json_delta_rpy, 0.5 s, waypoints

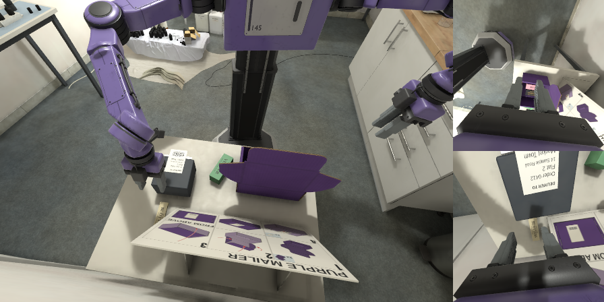R 583 -395 117, 20 -3 -98, 16 99 0, 52. L 507 240 266, -3 -21 -98, 98 -19 1, 28. Base. Camera 840 -196 693, -54 4 -84, 4 100 2

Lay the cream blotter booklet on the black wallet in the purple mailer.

{"right": {"position": {"x": 44.9, "y": -5.0, "z": -63.5}, "rotation": {"roll": 0.1, "pitch": -0.6, "yaw": 0.3}}, "left": {"position": {"x": 0.3, "y": 0.2, "z": -0.3}, "rotation": {"roll": 0.0, "pitch": 0.1, "yaw": 0.0}}}
